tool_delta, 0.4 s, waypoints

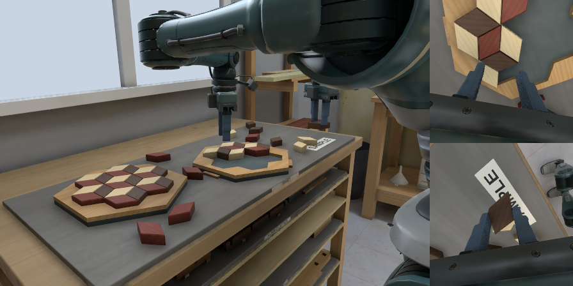R 340 226 1019, 1 100 0, 42 -1 -91, 35. L 21 222 853, -2 100 0, 16 0 -99, 51. Base. Camera 314, -1 28 96, 100 2 0

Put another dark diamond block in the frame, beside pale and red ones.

R380522489500500550465 L377470496502494545500
